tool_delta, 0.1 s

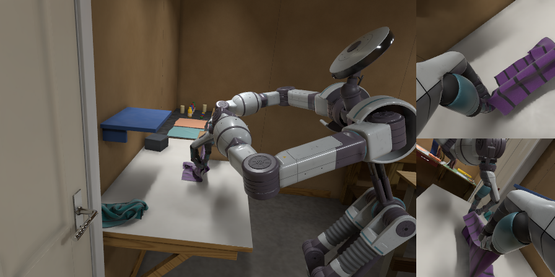R 59 520 1505, -16 87 -46, -29 -49 -82, 0, tips 18 52 154, 28 63 155, 5 62 155. L 15 558 1288, 15 99 -1, 99 -15 -7, 0, tips 18 -50 154, 25 -67 156, 6 -64 154. Base. Camera 1509, 2 32 95, 100 -7 0

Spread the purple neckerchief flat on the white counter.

R512495507498500501500t507531487i500480491m501489494 L498508506498500500500t508466485i504524490m501510496 B500500500
